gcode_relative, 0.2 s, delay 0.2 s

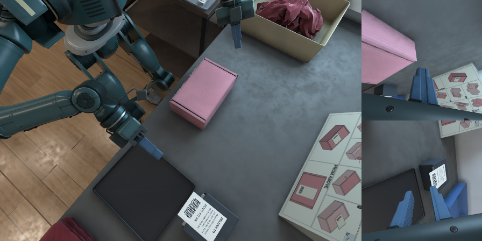R 540 -285 163, 77 -1 -64, 64 1 77, 30. L 525 173 148, 55 -31 -78, 73 62 27, 0. Base. Camera 665 -313 652, -24 27 -93, 80 60 -3

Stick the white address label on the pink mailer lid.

T1 G91 G1 X10.9 Y-6.7 Z-10.9 A0.2 B-3.2 C0.2 S29.5
T2 G91 G1 X1.3 Y-2.6 Z1.2 A2.0 B1.8 C-1.9 S0.1
